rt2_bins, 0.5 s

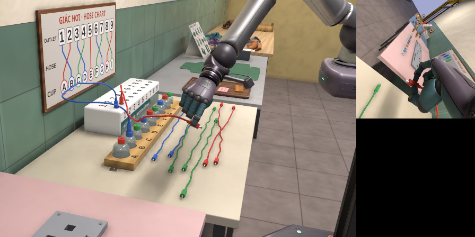R 528 461 195, 31 24 -92, 1 97 26, 2, tips 19 33 107, 22 56 108, 7 45 62, -10 43 56, -22 41 51. Base. Camera 368 1385 566, 19 -92 -35, -97 -23 6

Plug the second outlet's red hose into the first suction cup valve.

0 185 90 99 115 46 117 255 129 133 124 129 123 124 128 128 128 128 128 128 128 128 128 128 128 128
